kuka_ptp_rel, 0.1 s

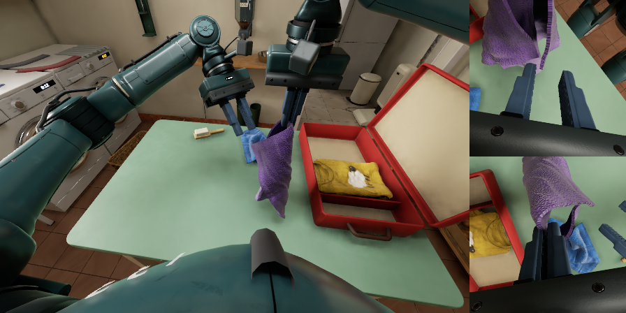R joints 108 23 -82 96 109 -102 -103, 411 -48 312, 0 1 -100, -1 100 1, 2. L joints 80 24 -62 77 120 -103 -73, 437 39 264, -50 -49 -72, -71 71 1, 25. Torso joints 378. Base. Head 9 46. Camera 109 12 507, 69 10 -72, 15 -99 0

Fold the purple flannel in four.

R: GRIP(0.7)
L: PTP_REL {A1 -0.30, A2 0.06, A3 -0.05, A4 0.58, A5 -0.12, A6 0.38, A7 0.25}
